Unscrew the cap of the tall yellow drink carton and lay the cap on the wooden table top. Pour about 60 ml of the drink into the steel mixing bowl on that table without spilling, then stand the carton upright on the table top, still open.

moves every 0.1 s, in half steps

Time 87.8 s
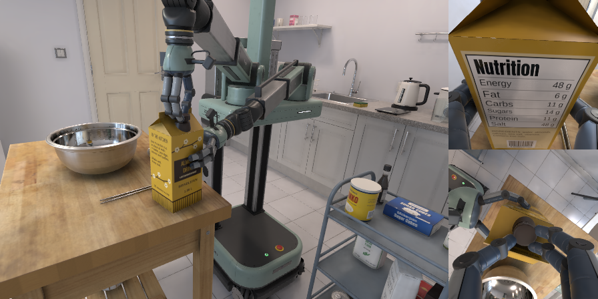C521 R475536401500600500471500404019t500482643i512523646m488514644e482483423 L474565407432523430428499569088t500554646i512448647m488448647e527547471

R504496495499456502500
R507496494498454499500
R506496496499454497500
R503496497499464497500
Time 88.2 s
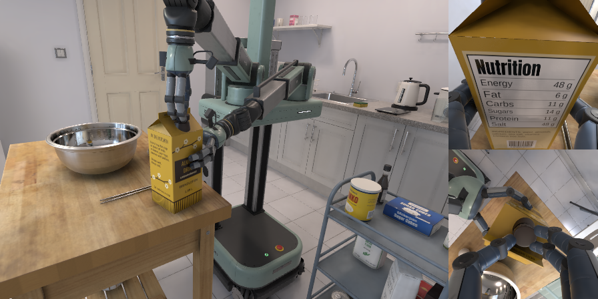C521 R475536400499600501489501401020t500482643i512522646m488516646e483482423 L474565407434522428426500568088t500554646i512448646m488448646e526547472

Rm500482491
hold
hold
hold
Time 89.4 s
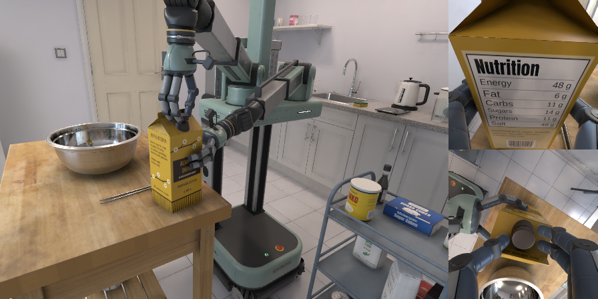C521 R475536400500600500455500411040t500471645i512527646m488528646e483482423 L473565407432523430429500570088t500554646i512449647m488449647e527547471

R503496503500588500500
R503496503500578500500
R504496501500552500500
R504496501500528500500
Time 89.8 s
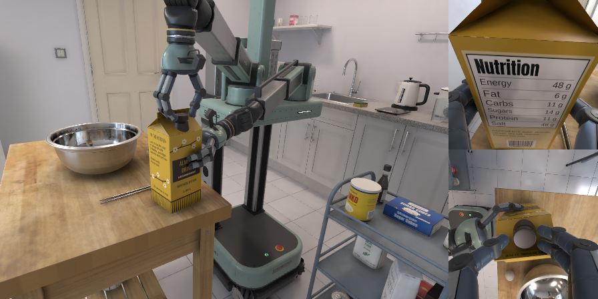C521 R475536400500600500423500436039t500471645i512527646m488528646e483482423 L473565407432523431429500570088t500554646i512449647m488449647e527547471

hold
hold
hold
hold
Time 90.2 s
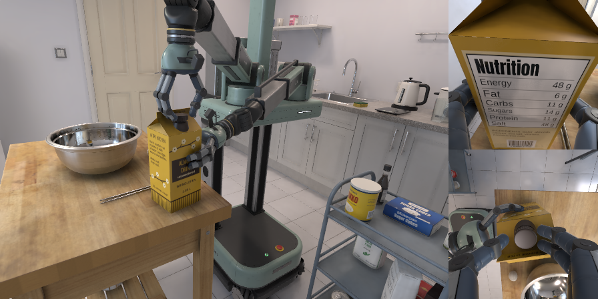C521 R476536400500600500422500438039t500471645i512527646m488528646e483482423 L473565407431523431429500570088t500554646i512449647m488449647e527547471

Rt500511500i500489500m500489500
R502498501500498500500
Rt500512500i500489500m500489500
R504498501500496500500t500504498i500497499m500497499
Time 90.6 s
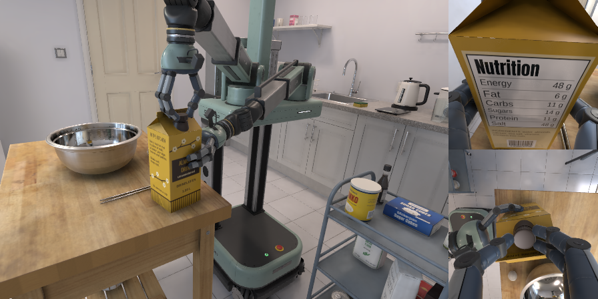C521 R475535400500600500422500437025t500479646i512520647m488521647e483482423 L473565407431523431429500571088t500554646i512449647m488449647e527547471

R504500500500484500500t500517491i500487494m500487494
R504500500500470500500t500529483i500477489m500477489
R503498499500458500500t500531482i500475488m500475489
R502498501500454500500t500532482i500473488m500473489
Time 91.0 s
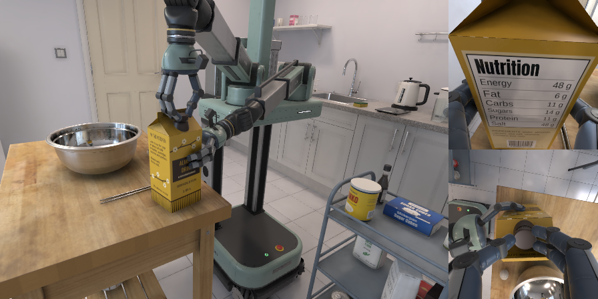C521 R476536400500600500433500426022t500481644i512519646m488520646e483482423 L473565407432523431429500570088t500554646i512449647m488449647e527547471

R501498498500452500500t500532483
R500496500500452500500
R498496499500464500500
hold
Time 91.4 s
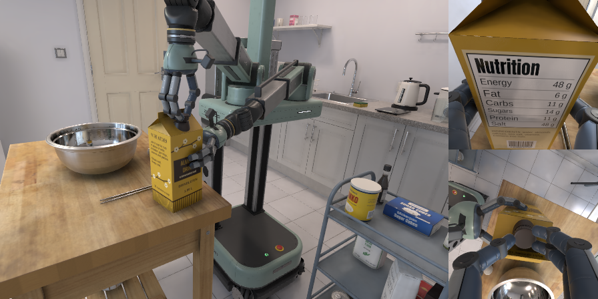C521 R476536400500600500451500413022t500481644i512520646m488519646e483482423 L474565407432523430428500570088t500554646i512449647m488449647e527547472

R501498498
hold
hold
hold
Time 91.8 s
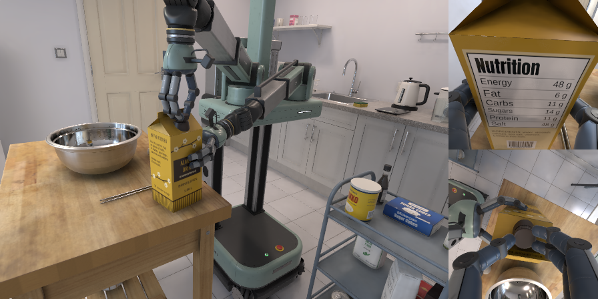C521 R475536400500600500452500412022t500481644i512520646m488519646e483482423 L474565407432523430428500569088t500554646i512449647m488449647e527547472

R501498498500482500500
R498498499500470500500
R498498499500458500500
R498500499500456500500
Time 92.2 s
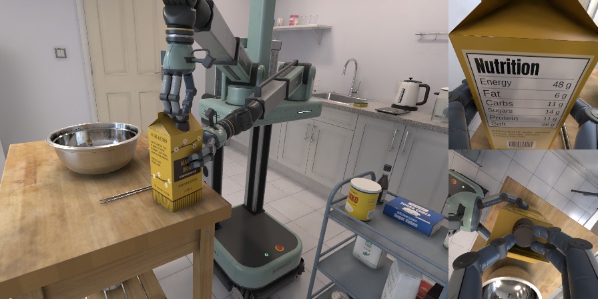C521 R475536401500600500466500406021t500481644i512521646m488516645e482482423 L474565407432523430428500569088t500554646i512449647m488449647e527547472

R499500497500456500500i500470487m500478491
R501498496500458500500
R501498496499456502500m500481491
R504498495499454502500
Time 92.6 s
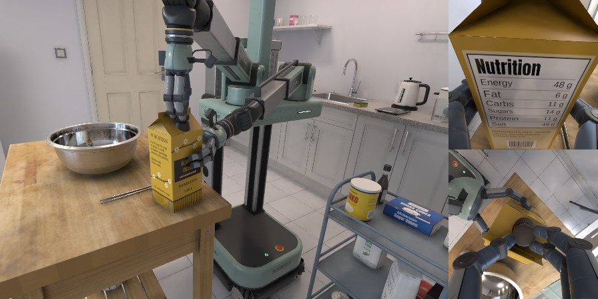C521 R475536401500600500487500401020t500481644i512521646m488515645e482482423 L473565407433523429427500569088t500554646i512448646m488449647e527547472

R503498497500462500500
hold
hold
hold
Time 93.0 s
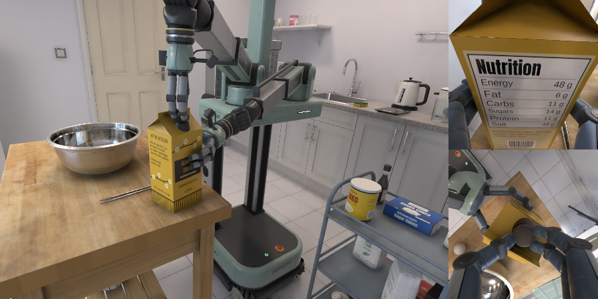C521 R475536400499600501496501400021t500481644i512521646m488516646e483482423 L473565407434522428426500567088t500554646i512449646m488449646e526547473

hold
R501498496498486499500
R501498496498482499500
R501498496498480499500
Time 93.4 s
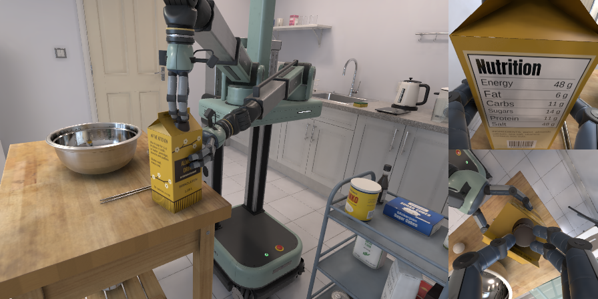C521 R475535400499600501498501400021t500481644i512521646m488516646e483482422 L473565407434522428426500567088t500554646i512449646m488449646e526547472

hold
R501500498499484497500
R501500498
hold
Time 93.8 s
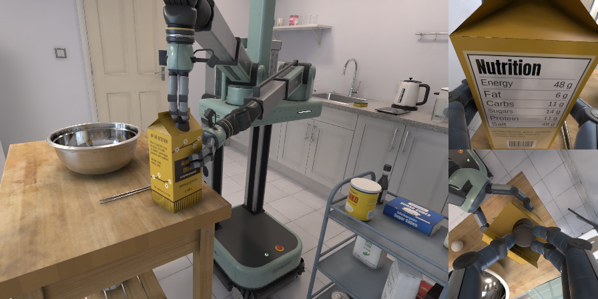C521 R475535400500600501501501400021t500481644i512521646m488517646e483482422 L473565407434522428426501567088t500554646i512449646m488449647e526547472

R501500498
hold
hold
R501500498496494499500t500517493i500484494m500489495
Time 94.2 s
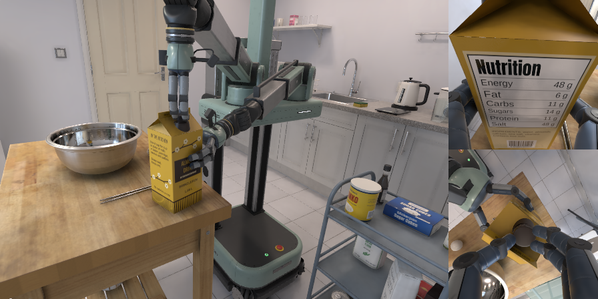C521 R475535400500600501502501400021t500481644i512521646m488517646e483482422 L474565407434522428426501568088t500554646i512449646m488449647e526547472

R501500498496500499500t500499500i500499500m500499500
R501500498498506499500t500498500i500502500m500502500
R500502500498512499500t500496500i500504500m500504500
R502502501498522499500t500494500i500506500m500508500
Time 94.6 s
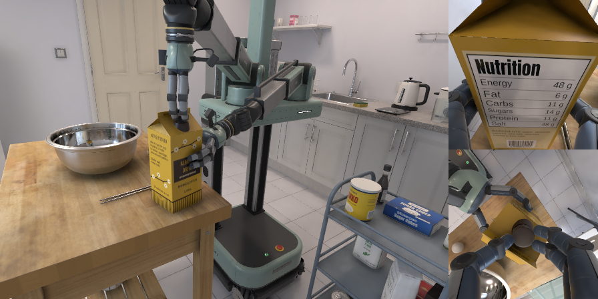C521 R475535400500600501498501400027t500478644i512523647m488520646e483482422 L473565407433523429428501569088t500554646i512449647m488449647e526547472

R504502501498532499500t500492501m500509500
R504502501498548499500t500491502m500506501
R503500503500564500500t500491502
R503500503499582502500t500493501
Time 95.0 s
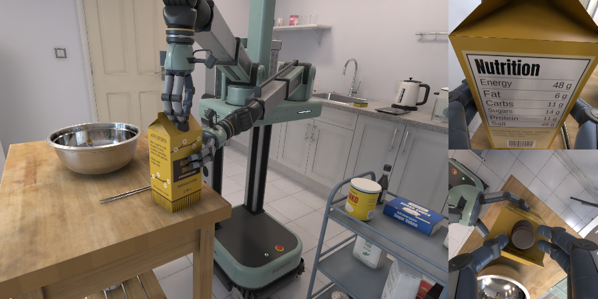C521 R475536400500600500470500405042t500469646i512527647m488528647e483482423 L473565407432523430428500570088t500554646i512449647m488449647e527547471

R503498503499594502500t500498500
R504498501499596502500t500503500
R504496501500584500500
R504496501500558500500
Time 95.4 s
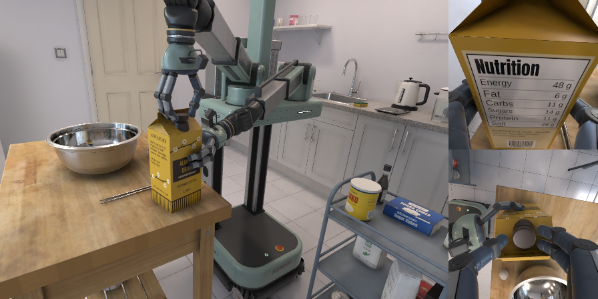C521 R475536400500600500427500431040t500470646i512527647m488528647e483482423 L473565407432523431429500570088t500554646i512449647m488449647e527547471

hold
R504498501t500501500
hold
hold
Rt500506500i500494500m500494500
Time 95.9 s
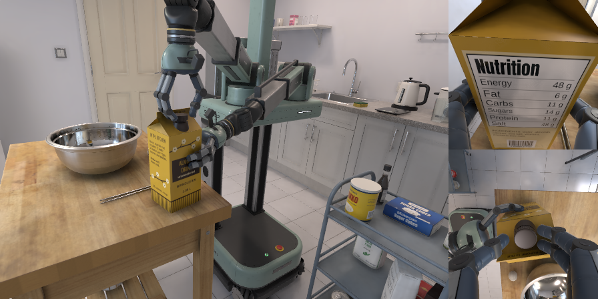C521 R476536400500600500422500438039t500471646i512527647m488528647e483482423 L473565407431523431429500570088t500554646i512449647m488449647e527547471

Rt500512500i500488500m500487500
R502498501500498500500t500512500i500488500m500487500
R502498501500496500500t500507497i500495498m500494498
R503498499500484500500t500519490i500486493m500485493
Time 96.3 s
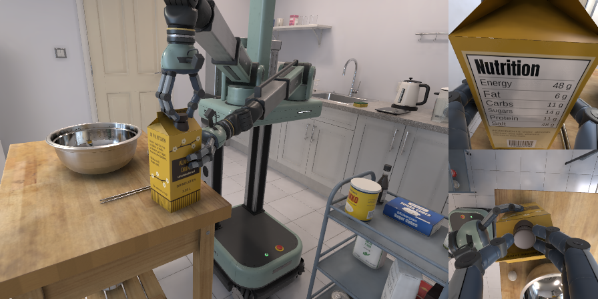C521 R475536400500600500422500437025t500479647i512521648m488521648e483482423 L473565407431523431429500571088t500554646i512449647m488449647e527547471

R503500499500470500500t500531482i500477488m500476488
R502498501500460500500t500532482i500475489m500474488
R502496501500454500500t500530485i500477491m500475490
R500496500500452500500t500533482i500474489m500473488
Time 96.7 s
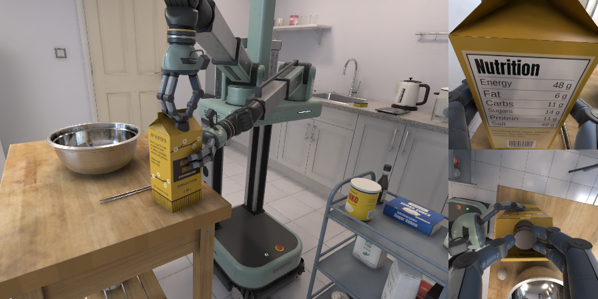C521 R476536400500600500435500424022t500481644i512520646m488520646e483482423 L474565407432523431429500570088t500554646i512449647m488449647e527547471

R498496499500452500500
R498496499500464500500i500473488
Rm500474489
hold
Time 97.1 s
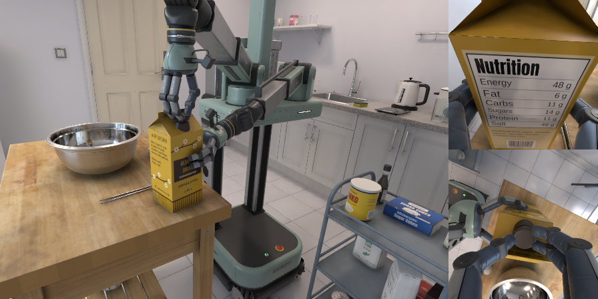C521 R476536400500600500453500412022t500481644i512520646m488519646e483482423 L474565407432523430429500570088t500554646i512449647m488449647e527547471

hold
R500498500
hold
R500498500499492502500
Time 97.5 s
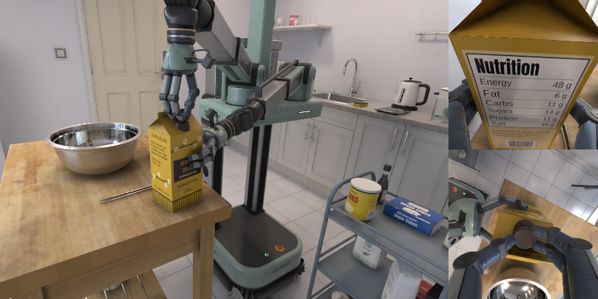C521 R476536400500600500454500411022t500481644i512520646m488520646e483482423 L474565407432523431429500570088t500554646i512449647m488449647e527547471

R497498501499476502500
R497498501500464500500
R498498499500458500500
R500498500500458500500
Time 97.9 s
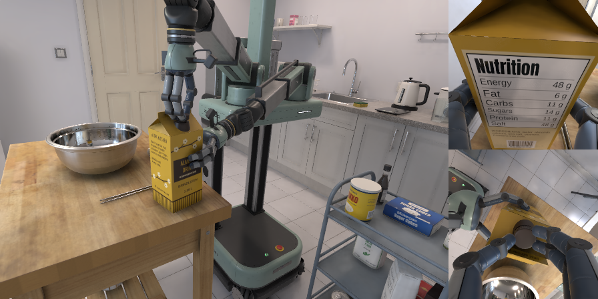C521 R476536400500600500468500405022t500481644i512520646m488520646e483482423 L474565407432523431429500570088t500554646i512449647m488449647e527547471

R500498500500462500500
R500498500500472500500
hold
R500498500499492502500
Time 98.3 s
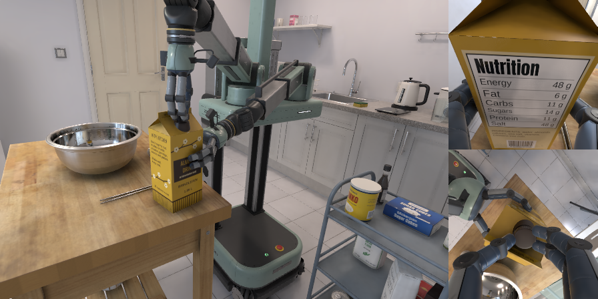C521 R476536400500600501486501401022t500481644i512520646m488520646e483482423 L474565407432523431429500570088t500554646i512449647m488449647e527547471

hold
hold
hold
Rt500525488i500479492m500480492
R500498500498502499500t500509497i500493498m500493498
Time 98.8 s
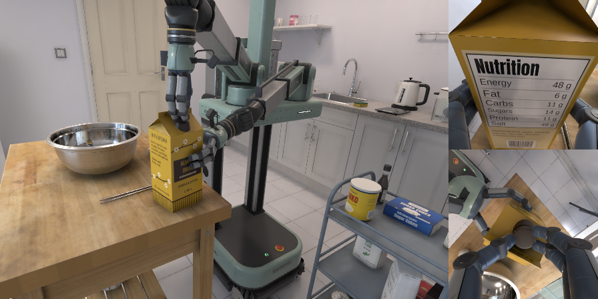C521 R476536400500600500487500401022t500481644i512520646m488520646e483482423 L474565407432523431429500570088t500554646i512449647m488449647e527547471

Rt500499500i500501500m500501500
R500498500500506500500t500497500i500503500m500503500
R500498500503526503500t500496500i500505500m500504500
R503498499504552506500
